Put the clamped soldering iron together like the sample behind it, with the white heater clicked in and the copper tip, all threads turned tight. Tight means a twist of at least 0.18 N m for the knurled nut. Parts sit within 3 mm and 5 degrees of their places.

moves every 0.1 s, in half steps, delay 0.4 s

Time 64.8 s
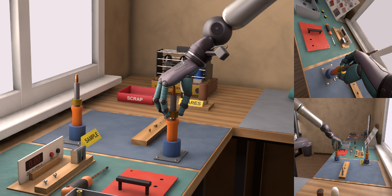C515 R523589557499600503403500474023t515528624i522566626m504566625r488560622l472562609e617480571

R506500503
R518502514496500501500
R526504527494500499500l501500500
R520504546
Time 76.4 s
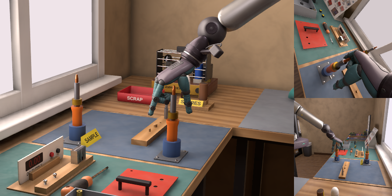C515 R521590563500600500403500474067t515491624i516604624m506543582r488540580l479539580e619487578

hold
hold
hold
hold
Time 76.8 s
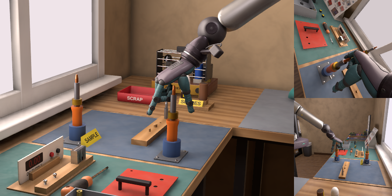C515 R521590563500600500403500474071t515488623i515605624m506543575r490540567l478539561e619487578

Rl501500500
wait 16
R502502500492500499500t500510501i499495501
R502504500483500496500t500516501i499488501
R502508498471500494500t500515501i500488501
R502508498462500491500t500512500i500491500
R503510495456500488500t500513500i500491499
R503508495454500488500t500514500i500489500
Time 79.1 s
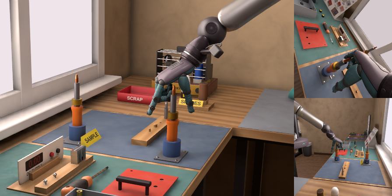C515 R521590563500600499403500474068t515490623i515604624m506543574r490540566l479539560e619487579

R503508494452498488500t500513500i500489500
R503508494452498488500t500509500i500488500
R503508494452498488500t500499500i500498500
R503506494454500488500t501505499i501492499m500500498r500500499l500500498
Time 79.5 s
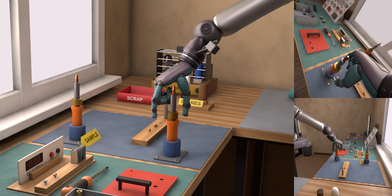C515 R522591562505598481403500474043t515508624i515589626m506543574r490540566l479539560e621497587

R503504494454500488500t500499500i500497500m500501500r501500500l500500499
R505504493454500486500t501506499i501491499m500500499r500500499l500500499
R505502493452500486500t500501500i500498500m500500501r500500501l500500501
R503502494452498486500t500505499i500495499m501500500r499500500l501500500
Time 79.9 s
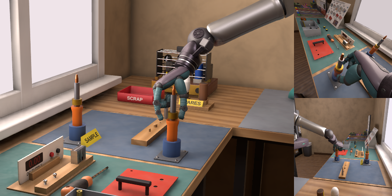C515 R522592561511589457404499473024t515520624i515576626m506543574r490540566l479539560e622510595

R503500494454498488500t499498500i499501500m500500501r500500501l500500501
R503500494454498488500t499499501e492580513
R503500494460500489500
R503500495466500490500
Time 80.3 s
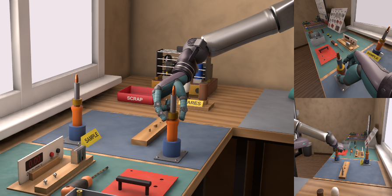C515 R523593559517574435404500474019t516523624i516570625m506543573r490540565l479539559e621522599

R501500496477500493500
R502498498
hold
hold
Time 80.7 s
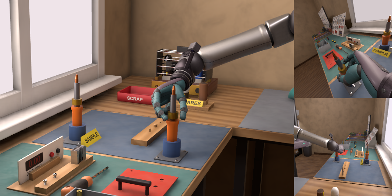C515 R523592557522555419404499473020t515522624i515571625m506543574r490540566l478539560e619534601

hold
R513502494500502500500
R523506489500504500500t500507500i500497501
R523504489
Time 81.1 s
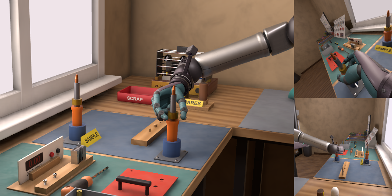C515 R523592557524546414404500473020t515522625i515571625m506543574r490540566l478539560e619538602

Ri500496500
Rt500506500i500498500
R507500493t500505500
Rt500505500
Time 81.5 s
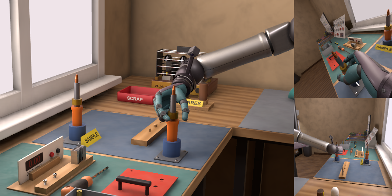C515 R525592556523545414403500474017t515525625i515570626m506543574r490540566l478539560e620538602

Rt500505499
Rt500505499
Rt500505500
hold
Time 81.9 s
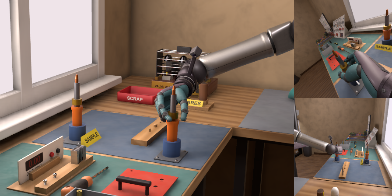C515 R525592556522545414403500475010t515532625i515570626m506544574r490540566l478539560e622538602

Rt500503500
Rt500504500
Rt500502500i500496499
Rt502517493i503479494m500500499r500500498l501500499
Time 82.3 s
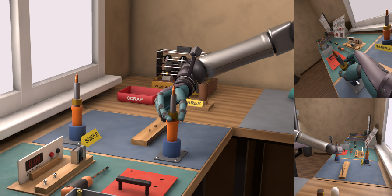C515 R525592556522545414403500475004t515538624i515570626m506544574r490540566l478539560e622538602

Rt504533481i506462483m500500497r500500497l501500497
Rt507543470i509453473
R507498495500504500500i508457475m500500497r500500497l501500497
R509496495500530500500t505540472i506460477m500500498r500500497l501500497
R511494492500550500500i507461478m500500498
R521498489502522500500t505539473r500500497l500500498
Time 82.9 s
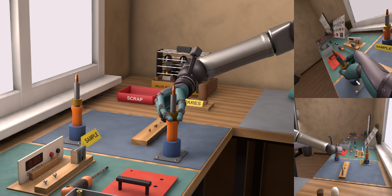C515 R525592556522545414403500475000t516542624i516566625m506545572r490540565l479539559e622538602

R531504488502474502500m500499499r500500497l500500498
R529504494502430502500
R526504498500416500500t505537475i507459477m500498500r500501498l500501498
R514498498500462500500
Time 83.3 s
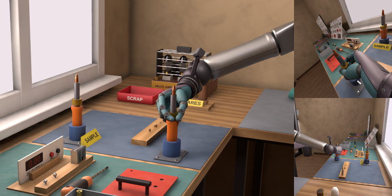C515 R525593555513545412401500486000t517544622i517562623m506549567r490540561l479539555e627537603

R504494497500522498500
R503494494500572500500r499501499l500501499
R505494491500598500500
R505494489500608500500
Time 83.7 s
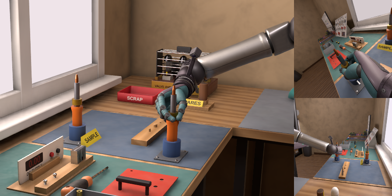C515 R526593556530546416406499465000t518547621i516565624m506550567r491540558l479539553e618538602

R509494489500600500500t505537474r500501499l500501499
R516498484502546500500
R524502481502482500500
R526504486502430500500e429506500
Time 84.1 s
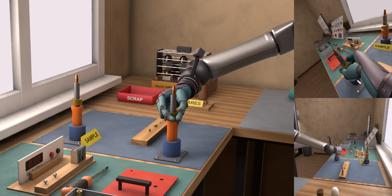C515 R526593555512545412401499486000t518546622i517563624m506550566r490541557l478541552e627536603

R525504491500416500500e403514497
R516498496500462500500
R503494495500522498500
R501492494500572500500
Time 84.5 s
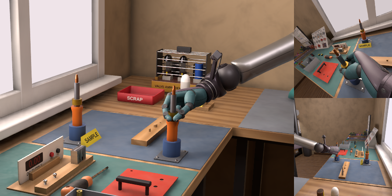C515 R525593554482545413402500520000t518546622i517564624m506550566r490542556l478542551e641535604

R501492490500596500500
R501494490500606500500
R502494488500600500500
R509498481500550500500
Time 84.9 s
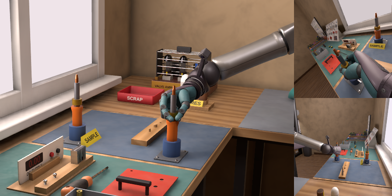C515 R526593555504546411400500495000t518547622i517564624m506550566r490542556l478542551e632536604

R517502474500486500500i506461478m500497500r500501499
R521504477500434500500
R524504483502414500500
R517498492500456500500
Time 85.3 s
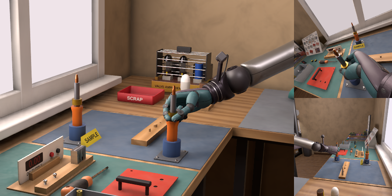C515 R523593554459545421411500546000t518545622i517562623m506550566r490542556l478542551e649539604

R505494495500516500500
R501492494498566500500
R501492490498590500500
R501492490498598500500
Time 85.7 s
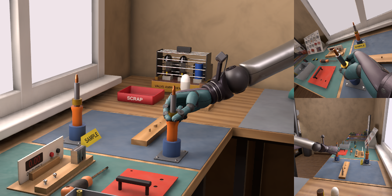C515 R524593554472546416405499531000t519546622i517563624m506550566r490543556l478542551e645537604

R498492488500598500500
R502494484500570500500
R506500473502512500500
R512504468502456500500
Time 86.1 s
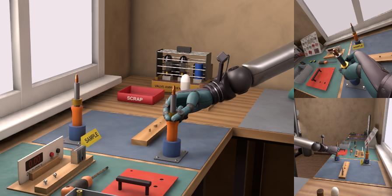C515 R523593554457545422412499548000t519546622i517562623m506550566r490543556l478542551e650540604

R516504472502420500500
R517500479500428500500
R511496490498482500500
R503492495498538500500
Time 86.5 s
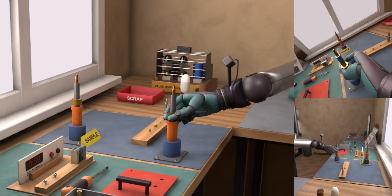C515 R522593554430545444438500578000t519545622i518561623m506550566r490543556l478542551e652554603

R499492492498578500500
R499492490500592500500
R497492490500596500500
R496492488500594502500e380636482
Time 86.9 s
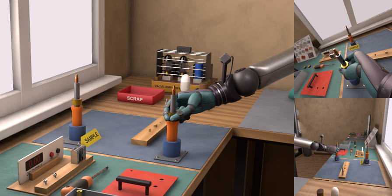C515 R523593554452546425416499554000t519546622i518562623m506549566r490543556l478542551e651541604

R497496480500552502500e417586487
R498500468500494502500e486514498
R504502467500444500500e550438509
R508504471500416500500e572396512
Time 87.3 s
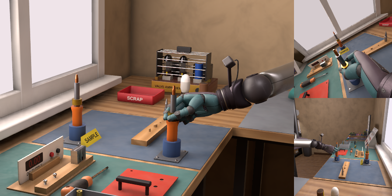C515 R521593554425546453447500585000t519545622i518561623m506549565r490543556l478542551e649558603

R511502474500438498500e554420509
R505500477500490498500e504492501
R499498478500542500500e451570493
R493496477498576500500e397618484
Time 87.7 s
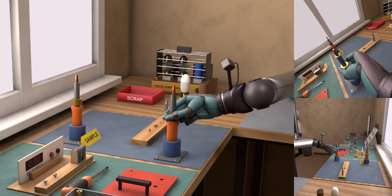C515 R521593554419545462457499590000t519545622i518561623m506549565r490543556l478542551e644564602

R489496477498590502500e349632470
R485496478498596502500e304616454
R481496480500602502500e275594436
R479496483500604500500e262562415
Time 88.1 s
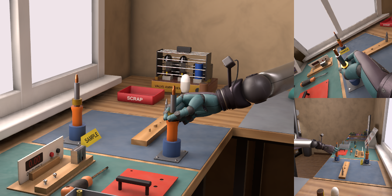C515 R521593554426546450444499583000t520546622i518561623m506549565r490543556l478542551e649557603

R481498482500584500500e300510428
Re355452457
R485498480e403414485
Ri505464478m500498500e427390498
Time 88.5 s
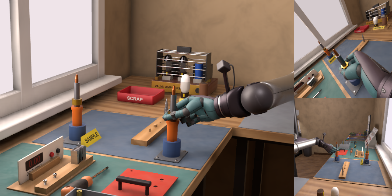C515 R520593555411545492491500600000t519545622i518560623m506549565r490543556l478542551e625576598

Re435382495
Re436374487
Re439374480
hold
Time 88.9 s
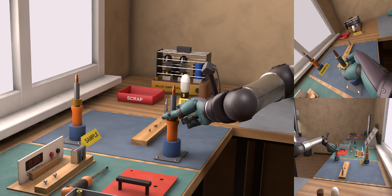C515 R519593557414545523526500597000t520544622i518559623m506551567r490543556l478542551e602572592

Re440380458
Re441372452
Re437362436
Re444378431
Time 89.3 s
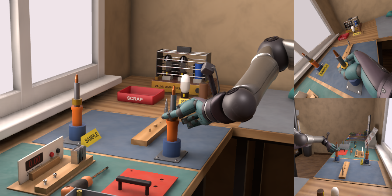C515 R519593557414545524527500596000t520544622i518559623m506551567r490543556l478542551e595553592

Re447386420
Re450392414
Re453398406
Re456406399
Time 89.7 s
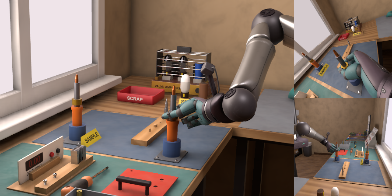C515 R519593557414545524527500596000t520544622i518559623m506551567r490543556l478542551e589533587

Re459414393
R487498482t501529484i503473487m500498500e464426396
R496496486t500509496i500491497m500500501e478448424
R503496492t500499500i500501500
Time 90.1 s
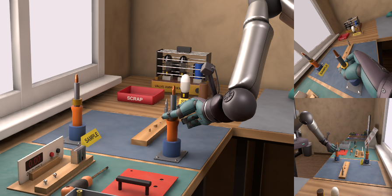C515 R519593557414546524527499596000t520544622i518559623m506551567r490543556l478542551e583515576

R508494497t500497500i501502500
R512492500t500493500i501503500r500500501
R517490504t497479501i499510500m500495503r500499502l500499501
R525488505t496481502i498513501m500496502r500498506l501498505
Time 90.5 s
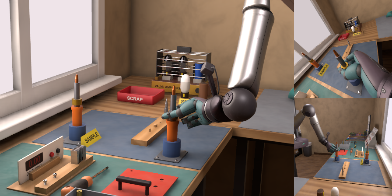C515 R519593557414546524527500596000t520544622i518561624m506551567r490543556l478542551e579501562

R536482499t496486502i498514501m500495504r500499504l500498504
R544478496500502500500t497495501i498503501r500499506l501498506
R536482495i498494500m500497503r500499505
R522488497m500498502r500499505l501500504
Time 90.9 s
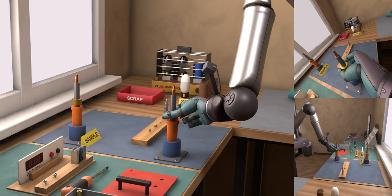C515 R520592556414545524527500596008t520536623i518568625m506550569r490542556l478542551e579499560

Rr500500502l500500502
Rr500500501
Rl500500501
hold
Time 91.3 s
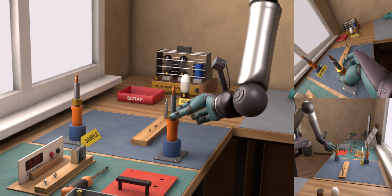C515 R526589556414545525528500596024t516522625i516577626m506545573r490541563l479539557e582496560

R491504505500482502500
R471514512500456502500
R468518517500432500500
R478512513500418500500
R493506509500412500500
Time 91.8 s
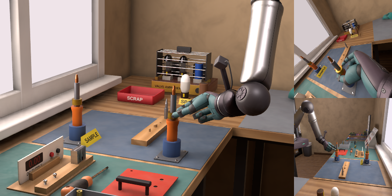C515 R527589556414545525528500596021t515522625i515572626m506544574r490540566l479539560e582495560

R503500506500410500500
R507500505502410498500
R507500505502412498500
R508504501502414498500
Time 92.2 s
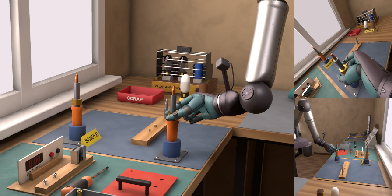C515 R521591558410544494494500600021t515522625i515572626m506544574r490540566l479539560e588493565

R509506493502414498500
R511510488504426497500t499505500i500494500e550524544
R511508490504450497500e523516523
Rt500505500i500494500
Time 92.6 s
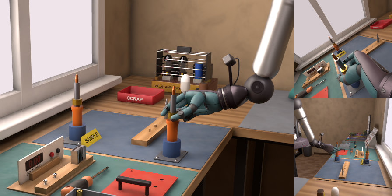C515 R521591556423544453448500585021t515522625i515572626m506544574r490540566l479539560e603490574

Rt500505500i500499500
R503502494t500505500
Rt500505500i500498499
Rt500504500
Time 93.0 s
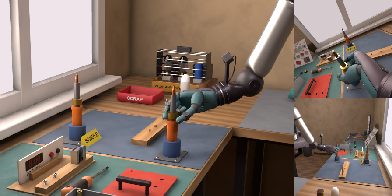C515 R523592555445545429421500561015t515526625i515569626m506544573r490540566l479539560e613493582

Rt500505500
Rt500504500i500498500
Rt500504500i500499500
Rt500505500
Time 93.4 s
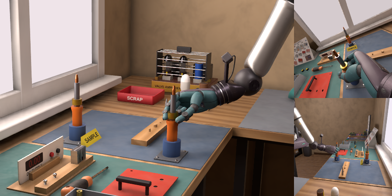C515 R523592554447546428419500559010t515532625i515570626m506544573r490540566l479539560e613493582

hold
Rt500505500
Ri500497500
Rt501510496i501487497m500499500r500500499l500500499
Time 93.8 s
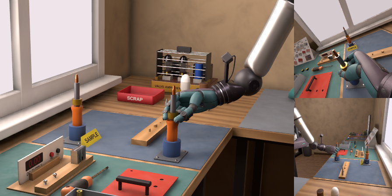C515 R523592554447546428419500559006t515536625i515571626m506544573r490540566l479539560e613493582

Rt503526487i504470489m500500497r500500497l500500497
Rt506539474i508456477l501500497
Rt506541472i509455475m500500497r500500497
R507500489500492500500m500500497r500500497l501501497
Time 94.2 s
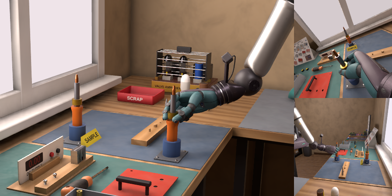C515 R524592554447546428419500559001t515541625i515571626m506544573r490540566l479539560e613493582

R513502478500474500500i508459477m500500498
R516504472500456502500m500500498r500500497
R519502475500444502500m500499499r500500497l500500498
R521502477500446500500
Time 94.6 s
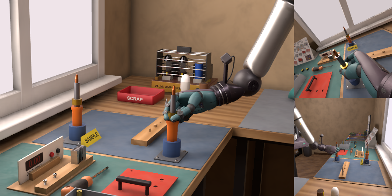C515 R523593554448546428419500559000t517545623i516565624m507546569r490540562l479539557e613494582

R519502479500462498500
R519502477t504535475m500498500r499501498l500501498
hold
hold
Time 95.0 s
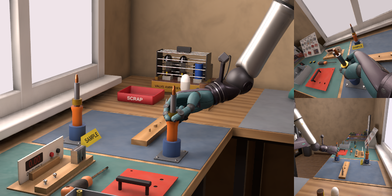C515 R524593554464545419408499540000t518548622i516565624m507549565r491540559l479540554e612495583

hold
R512502472498522500500r500502499l500501499
R508502469498544500500e537506519
R505500465496562501500e539506519
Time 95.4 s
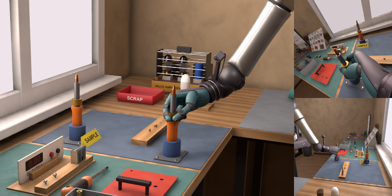C515 R525593554474546415404499529000t519549621i516566624m507550565r490541557l479541552e610496583

R503500463496568501500e513502506
R499500464498570498500
R495500464500572498500
R491502465500576498500
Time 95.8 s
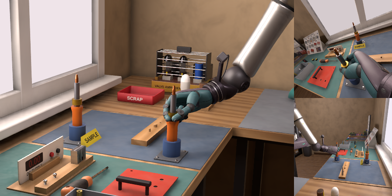C515 R524593553462546419409498542000t519548621i516566624m507550565r490542556l478542551e612496583

R487502467502582498500
R483502468502588498500
R480502470501592496500
R478502473501594496500
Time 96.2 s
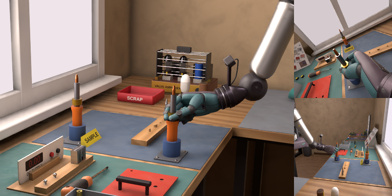C515 R522593553434544439432500573000t519548622i516565624m507550565r490543556l478542551e613495583

R474502475501596496500
R473504477501596496500t504539473m500497500
R481502482502582498500t501522489i502480492m500499501
R496498488500554498500t500501500i500500501m500500501
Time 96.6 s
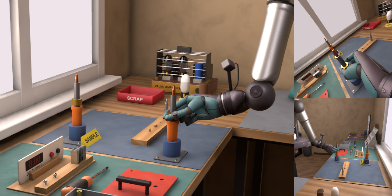C515 R520593555413543475473500596000t518545622i517561623m507550566r490543556l478542551e598495575

R507496495t500499500i500502500
R512496498t500497499i501502499
R517492504t500484500i500508499m500498500r500499502l500499501
R521490505502504498500t498478501i499511500m500494503r500497503l501497503
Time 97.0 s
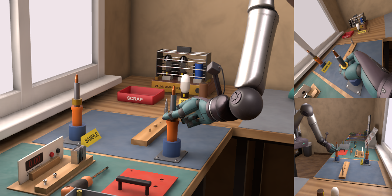C515 R519593556412544518520500598000t518543623i516561624m506551567r490543556l478542551e582502567

R533486504t498483502i498513501m500493505r500498506l500499504
R544480498t498492501i498507501m500496503r500499504l500499503
R544478496i499498501m500498503r500500503l500500506
R532484496i500493500m500499502r500500502
